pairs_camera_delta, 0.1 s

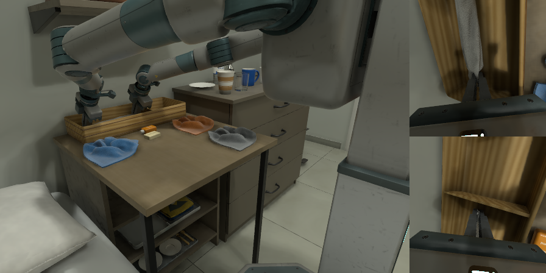R -344 -87 1246, -37 66 65, 62 70 -36, 7. L -504 -25 1089, -37 66 66, 61 71 -35, 7. Base. Camera 1160, -1 -93 -37

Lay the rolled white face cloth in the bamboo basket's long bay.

R: position x=+0 y=+0 z=+1 rotation rx=+0.1 ry=+0.0 rz=+0.1 grip=-1 | L: position x=+0 y=+0 z=+0 rotation rx=+0.0 ry=-0.1 rz=+0.2 grip=-2 | base forward=+0 left=+0 turn_left=+0.0
